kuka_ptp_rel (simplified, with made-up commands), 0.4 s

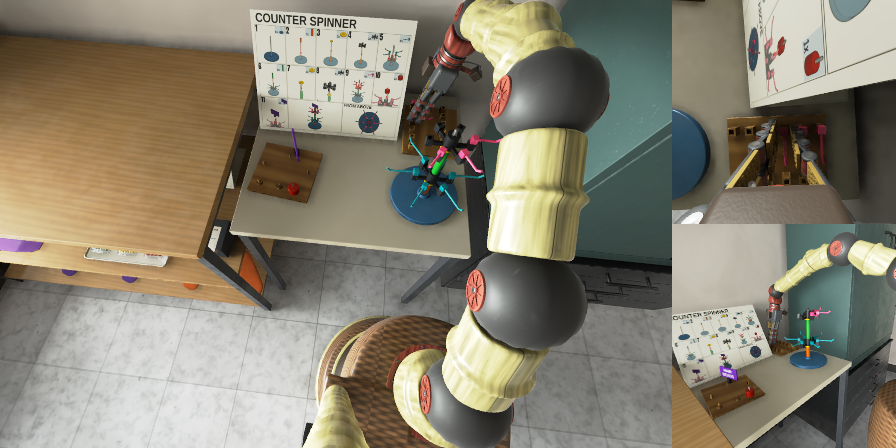R joints -6 33 22 60 13 65 -96, 746 139 60, -2 21 -98, 99 11 0, 20. Torso joints 2. Base. Camera 38 207 731, 40 10 -91, 24 -97 0

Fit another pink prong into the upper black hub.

PTP_REL {A1 -0.01, A2 0.17, A3 0.14, A4 0.01, A5 0.00, A6 -0.25, A7 -0.05}
GRIP(0.0)
